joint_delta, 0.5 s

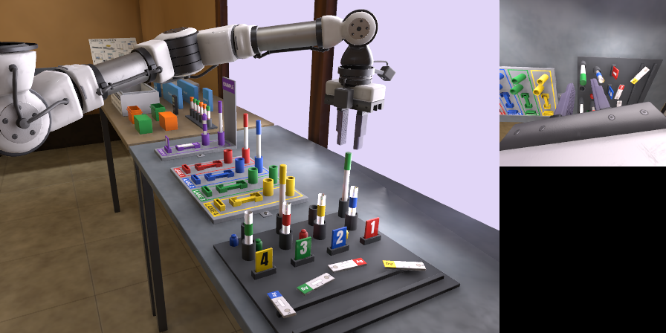R joints -14 101 87 70 81 97 122, 816 -226 983, 0 0 -100, 2 -100 0, 31. Torso joints 608. Base. Camera 147 -703 1239, 60 72 -36, 77 -64 -1

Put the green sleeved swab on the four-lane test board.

R496491504509506491497500 B500500500
